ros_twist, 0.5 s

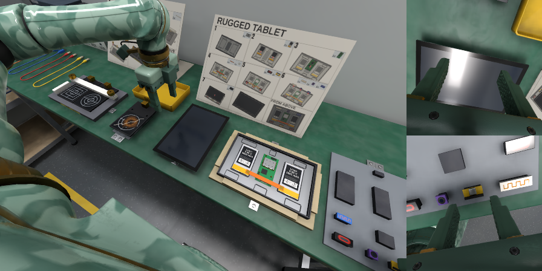R 356 -333 863, 1 0 -100, 0 -100 0, 42. L 454 320 934, 0 0 -100, 100 1 0, 66. Base. Camera 175 36 1263, 53 29 -80, 49 -87 0

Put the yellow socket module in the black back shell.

right_twist: {linear: {x: 0.004, y: -0.001, z: -0.020}, angular: {x: 0.00, y: 0.00, z: 0.00}}
right_gripper: {position: 0.042}
left_twist: {linear: {x: 0.000, y: 0.000, z: 0.000}, angular: {x: 0.00, y: 0.00, z: 0.00}}
left_gripper: {position: 0.066}
cmd_vel: {linear: {x: 0.000, y: 0.000}, angular: {z: 0.000}}
